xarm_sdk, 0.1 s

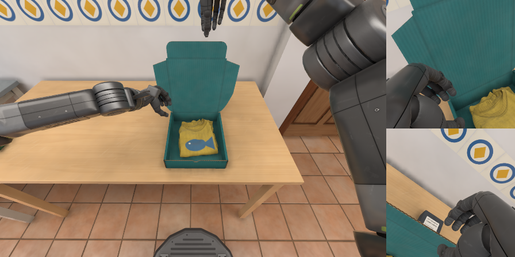R 641 -39 425, 3 0 -100, 100 -1 3, 30, tips 15 24 124, 21 69 125, 4 69 125, -13 70 122, -28 71 109. L 530 100 196, 18 -40 -90, -97 8 -23, 35, tips 15 -22 124, 21 -72 125, 4 -72 125, -13 -73 122, -27 -75 109. Base. Head 0 46. Camera 97 2 572, 66 0 -75, 0 -100 0
right.set_servo_cartesian([641.2, -38.8, 425.3, 178.1, 0.0, 89.6])
right.set_gripper_position(265)
right.move_thumb(14.8, 24.4, 124.3)
right.move_index(21.3, 69.5, 125.3)
right.move_middle(4.0, 69.3, 125.1)
right.move_ring(-12.5, 69.9, 121.8)
right.move_little(-27.9, 71.5, 108.9)
left.set_servo_cartesian([530.1, 100.3, 195.9, -165.7, -22.0, -99.9])
left.set_gripper_position(311)
left.move_thumb(15.1, -21.7, 124.2)
left.move_index(21.1, -71.7, 125.4)
left.move_middle(3.9, -71.9, 125.4)
left.move_ring(-12.6, -72.5, 121.8)
left.move_little(-27.2, -74.7, 109.2)
base.move(0.0, 0.0, 0.0)
head.move(0.0, 45.7)

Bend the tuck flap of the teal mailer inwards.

right.set_servo_cartesian([641.3, -38.8, 425.2, 178.1, 0.0, 89.6])
right.set_gripper_position(268)
right.move_thumb(14.9, 23.8, 124.4)
right.move_middle(4.1, 69.4, 125.0)
right.move_ring(-12.5, 70.0, 121.7)
right.move_little(-27.9, 71.7, 109.0)
left.set_servo_cartesian([536.4, 133.3, 207.9, -162.9, -26.4, -102.4])
left.set_gripper_position(306)
left.move_thumb(15.1, -22.2, 124.4)
left.move_index(21.0, -71.8, 125.0)
left.move_middle(3.9, -70.9, 124.9)
left.move_ring(-12.6, -72.8, 121.8)
left.move_little(-27.2, -74.5, 109.2)
base.move(0.1, 0.1, 0.0)
